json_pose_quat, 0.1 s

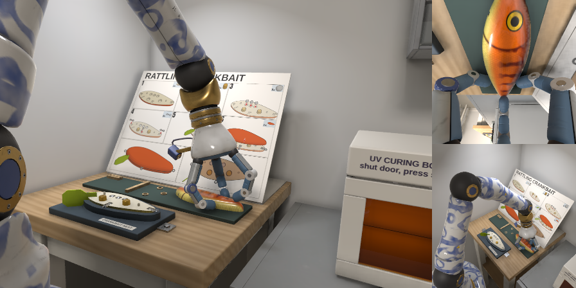R 338 -309 16, -22 -22 -95, 31 -94 14, 41, tips 0 -32 133, 25 16 132, -21 12 131. Camera -202 -135 229, 95 -26 -18, -26 -97 4
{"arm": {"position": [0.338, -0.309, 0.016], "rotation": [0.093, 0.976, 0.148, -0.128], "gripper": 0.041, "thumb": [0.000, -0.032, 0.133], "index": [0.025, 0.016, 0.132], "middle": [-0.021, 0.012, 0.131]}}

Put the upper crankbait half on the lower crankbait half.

{"arm": {"position": [0.338, -0.309, 0.024], "rotation": [0.093, 0.976, 0.148, -0.127], "gripper": 0.026, "thumb": [0.000, -0.029, 0.132], "index": [0.022, 0.012, 0.131], "middle": [-0.020, 0.011, 0.131]}}
